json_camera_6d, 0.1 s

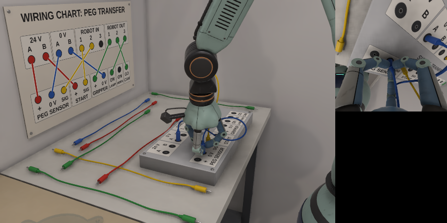R 94 98 815, 8 84 54, 36 -53 77, 8, tips 0 -12 132, 10 6 131, -10 7 131. Base. Camera 436, -1 -93 -36
{"arm": {"position": [0.094, 0.098, 0.815], "rotation": [-0.929, -0.134, 0.345, 0.361, -0.532, 0.766], "gripper": 0.008, "thumb": [0.000, -0.012, 0.132], "index": [0.010, 0.006, 0.131], "middle": [-0.010, 0.007, 0.131]}, "base": [0.000, 0.000, 0.000]}

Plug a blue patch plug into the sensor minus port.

{"arm": {"position": [0.095, 0.103, 0.819], "rotation": [-0.929, -0.129, 0.346, 0.359, -0.536, 0.764], "gripper": 0.000, "thumb": [0.000, 0.002, 0.123], "index": [-0.007, -0.004, 0.118], "middle": [0.007, -0.004, 0.118]}, "base": [0.000, 0.000, 0.000]}
